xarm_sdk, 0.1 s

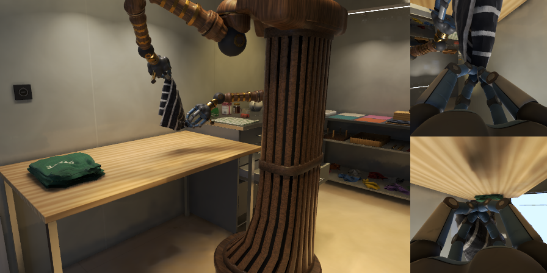R 619 17 974, 25 78 -57, -55 60 58, 5, tips 0 -15 174, 12 -3 173, 2 10 172, -12 -2 173. L 639 173 1290, 41 -78 -47, 47 62 -63, 0, tips 0 7 182, 15 -1 176, 3 -11 183, -10 -1 182. Base. Camera -762 1294 1319, 68 -70 -22, -72 -69 0
right.set_servo_cartesian([619.1, 16.7, 974.2, 134.4, 35.4, -168.4])
right.set_gripper_position(22)
right.move_thumb(0.0, -14.5, 173.6)
right.move_index(11.8, -2.6, 172.7)
right.move_middle(1.8, 10.1, 172.3)
right.move_ring(-11.7, -1.7, 172.8)
left.set_servo_cartesian([639.2, 173.3, 1289.5, -126.8, 38.6, -177.5])
left.set_gripper_position(0)
left.move_thumb(0.0, 6.8, 182.0)
left.move_index(14.5, -0.9, 176.3)
left.move_middle(3.1, -10.7, 182.8)
left.move_ring(-10.5, -1.0, 182.0)
base.move(0.0, 0.0, 0.0)

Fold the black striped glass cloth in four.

right.set_servo_cartesian([619.4, 17.9, 972.7, 134.4, 35.4, -168.3])
right.set_gripper_position(0)
right.move_thumb(0.0, 4.9, 159.7)
right.move_index(-18.2, -0.2, 149.4)
right.move_middle(-0.3, -19.2, 149.0)
right.move_ring(19.1, 0.1, 148.4)
left.set_servo_cartesian([639.3, 173.5, 1289.6, -126.8, 38.7, -177.5])
left.move_thumb(0.0, -32.6, 153.8)
left.move_index(-23.5, 0.3, 144.7)
left.move_middle(0.0, 42.5, 138.1)
left.move_ring(39.4, 0.0, 136.5)
base.move(-0.1, 0.0, 0.0)
